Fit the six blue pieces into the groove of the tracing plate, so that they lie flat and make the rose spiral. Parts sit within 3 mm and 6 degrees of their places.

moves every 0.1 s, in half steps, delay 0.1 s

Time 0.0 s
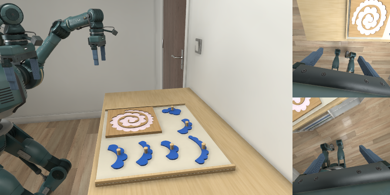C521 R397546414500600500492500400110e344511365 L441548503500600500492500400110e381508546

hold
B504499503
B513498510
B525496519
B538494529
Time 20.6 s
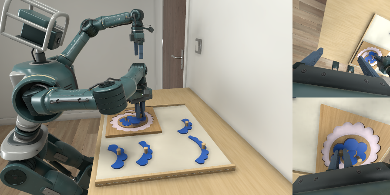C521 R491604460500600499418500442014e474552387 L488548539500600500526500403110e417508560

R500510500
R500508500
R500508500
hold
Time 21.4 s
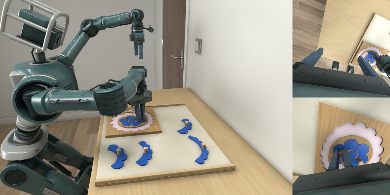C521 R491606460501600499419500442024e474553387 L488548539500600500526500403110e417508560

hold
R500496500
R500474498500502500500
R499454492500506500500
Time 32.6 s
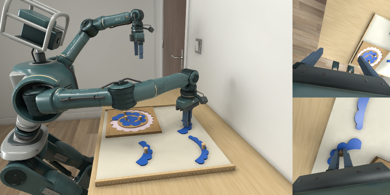C521 R543607449500600500431500428014e480557407 L488548539500600500526500403110e417508560

R500488500
R500466500
R488446500500506500500
R468436500500520500500
R439444500500540500500e485464447
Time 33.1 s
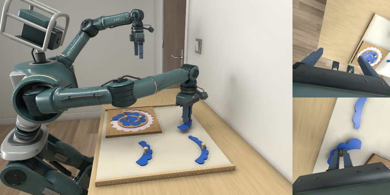C521 R542601449500600500430500429014e480554406 L488548539500600500526500403110e417508560

R411464500500560502500
R399484498500572502500
R403494499502576502500
R409498499502576502500
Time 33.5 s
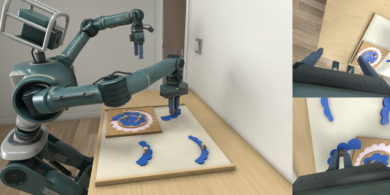C521 R523592448501600499405501469014e474548389 L488548539500600500526500403110e417508560

R413500500500578502500
R417500501500578502500
R419500501500578502500e479490465
R419500501500578502500e478484469
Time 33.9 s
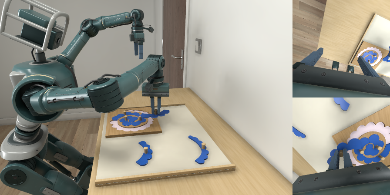C521 R504592448500600500403500525014e470547381 L488548539500600500526500403110e417508560

R417498501500578500500
R415500500500576500500
R409500499502576502500
R409504499502570502500
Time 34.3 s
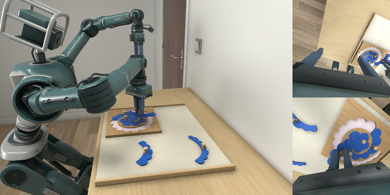C521 R486592448501600500432501573014e466545375 L488548539500600500526500403110e417508560

R413512498500560502500
R429520500500546502500
R447530501500534502500e495496493
R468536500500522502500
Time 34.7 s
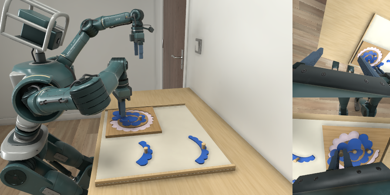C521 R469596448500600500466500594014e464544372 L488548539500600500526500403110e417508560

R486534500500510500500
R496526499
hold
hold
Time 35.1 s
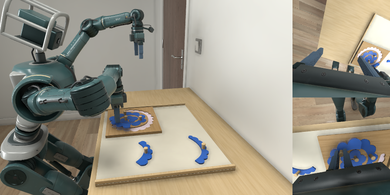C521 R466602447500600500473500596014e464546372 L488548539500600500526500403110e417508560

R502500500500500500500
hold
R500504502
R502510502
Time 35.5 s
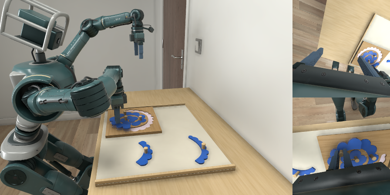C521 R467602447500600500473500596014e464546372 L488548539500600500526500403110e417508560

R502514502
R502512500
R500510500
R500508500
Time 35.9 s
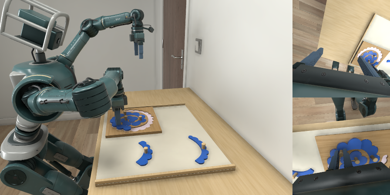C521 R467605448500600500473500596014e465547373 L488548539500600500526500403110e417508560

R500508500
hold
hold
hold
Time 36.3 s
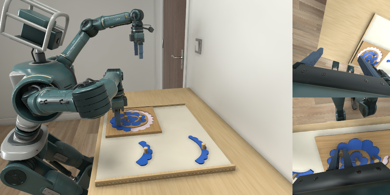C521 R467605448500600500473500596014e465547373 L488548539500600500526500403110e417508560

R500496500
R500488500
R500488500
hold
hold
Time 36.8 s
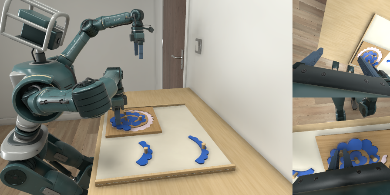C521 R467604448500600500473500596014e464546373 L488548539500600500526500403110e417508560

hold
R500500500494500499500
R500502498490500501500
R500506500
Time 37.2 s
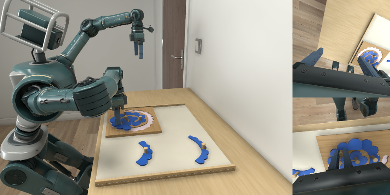C521 R467604448500600496473504596014e466546374 L488548539500600500526500403110e417508560

R500508500
R500510498
R500508500
R500506500
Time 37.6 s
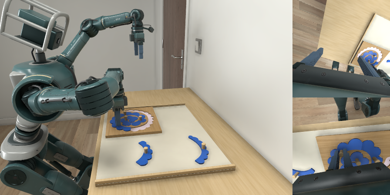C521 R467606447500600495473504596014e466546375 L488548539500600500526500403110e417508560

hold
hold
R502500500500500500518
hold
R500500500
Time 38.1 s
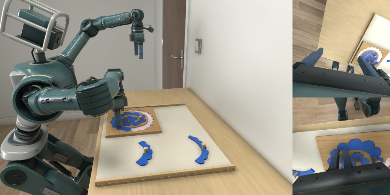C521 R467606447500600495473505596021e466546375 L488548539500600500526500403110e417508560

hold
R500496500
R500478500
R505460495
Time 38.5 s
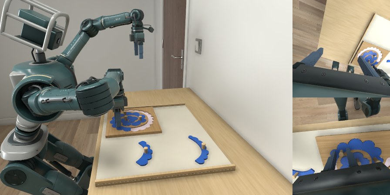C521 R467605447500600495473505596032e466546375 L488548539500600500526500403110e417508560

R520454473
R536460446
R552474420502500500500
R561488408e443526429
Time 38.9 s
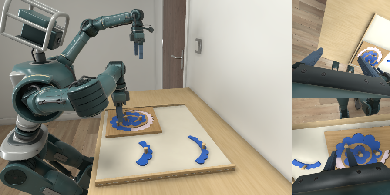C521 R472596440500600496473504596032e459547366 L488548539500600500526500403110e417508560

R564498402502500498500e442530437
R564500402502498498500e448530450
R561502408502498500500e457526462
R556502417e467518473
